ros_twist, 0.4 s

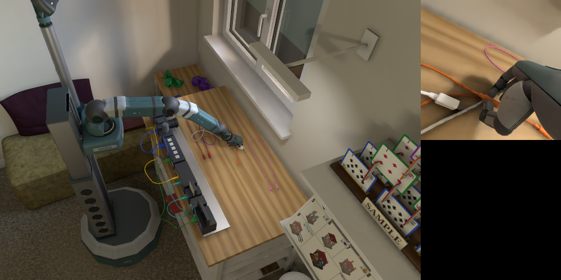R 791 -15 785, 2 16 -99, 97 -26 -2, 0, tips 18 35 106, 19 55 108, 6 43 65. Base. Camera 213 -1234 2351, 21 63 -75, 96 -28 4

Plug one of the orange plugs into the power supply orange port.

twist: {linear: {x: -0.025, y: -0.029, z: 0.027}, angular: {x: 0.00, y: 0.00, z: -0.03}}
gripper: {position: 0.000}
thumb: {thumb_x: 0.000, thumb_y: 0.000, thumb_z: 0.000}
index: {index_x: 0.000, index_y: 0.000, index_z: 0.000}
middle: {middle_x: 0.000, middle_y: 0.003, middle_z: -0.003}
cmd_vel: {linear: {x: 0.000, y: 0.000}, angular: {z: 0.000}}
